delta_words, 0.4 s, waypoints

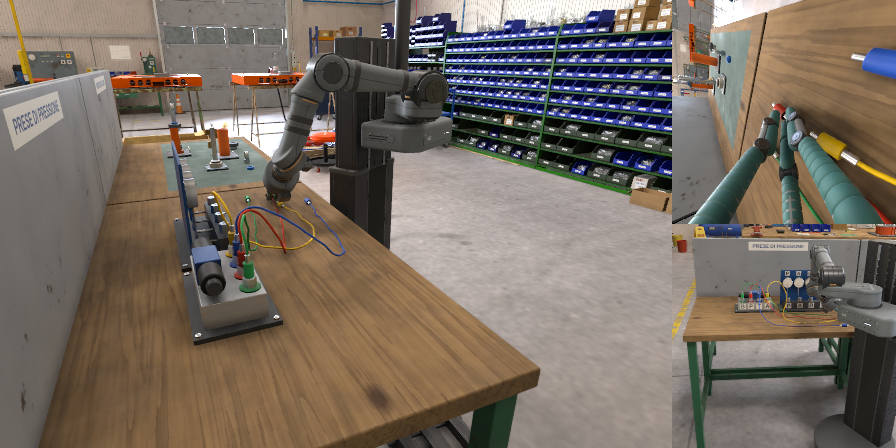R -212 411 1314, -30 58 76, 91 41 5, 12. Base. Camera 432, 0 36 93, 100 1 0

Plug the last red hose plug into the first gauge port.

R left 1 up 36 near 10 tipnear 6 cw 1 tipright 1 close 12 B500500500
